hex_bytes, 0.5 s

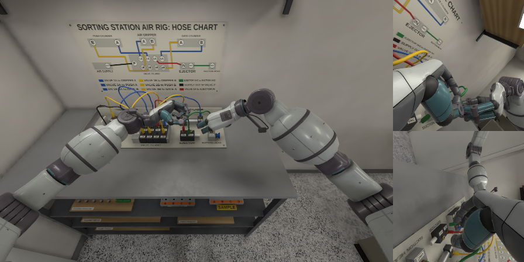R 57 480 510, -29 77 57, -91 -4 -41, 30, tips 22 33 153, 33 83 155, 9 83 155. L -34 440 522, 92 20 -33, -37 20 -91, 0, tips 24 -47 134, 28 -65 136, 9 -56 78. Base. Head 0 45. Camera 665, 0 71 71, 100 0 0

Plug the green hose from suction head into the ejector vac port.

8199DC9028247887DAB398017DB8047FB8238008008277FF800800800800800800FFF800800800800800800800800800800800800800800
